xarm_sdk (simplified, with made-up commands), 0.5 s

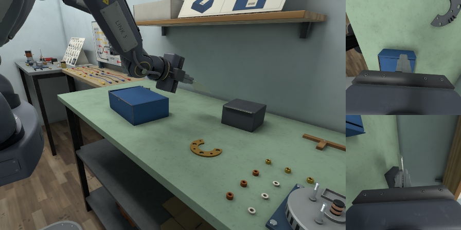R 619 -223 167, 92 12 -36, 36 4 93, 0. L 553 150 152, 0 0 -100, 100 -1 0, 0. Base. Camera 171 -731 315, 55 74 -38, 80 -60 0
right.set_servo_cartesian([619.4, -222.6, 167.3, 111.2, -0.3, 97.3])
right.set_gripper_position(2)
left.set_servo_cartesian([553.4, 149.7, 152.5, -180.0, -0.1, 89.2])
left.set_gripper_position(0)
base.move(0.0, 0.0, 0.0)

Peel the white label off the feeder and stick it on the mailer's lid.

right.set_servo_cartesian([552.5, -113.1, 169.1, 114.0, -0.1, 93.2])
right.set_gripper_position(0)
left.set_servo_cartesian([553.4, 149.8, 152.4, -180.0, 0.0, 89.2])
base.move(0.1, 0.0, 0.0)
